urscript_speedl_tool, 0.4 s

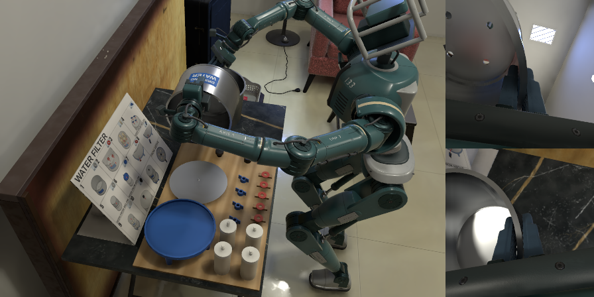R -33 848 1326, -62 75 -23, -34 1 94, 10. L -41 660 979, 18 0 98, 0 -100 0, 7. Base. Camera 1836, 2 69 73, 100 -3 0

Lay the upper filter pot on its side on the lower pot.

speedl(in_tool([0.000, 0.000, 0.000, 0.00, 0.00, 0.00]), a=5) # right
rq_move(255) # right
speedl(in_tool([0.000, 0.000, 0.000, 0.00, 0.00, 0.00]), a=5) # left
rq_move(255) # left
set_base([0.000, 0.036, 0.000])
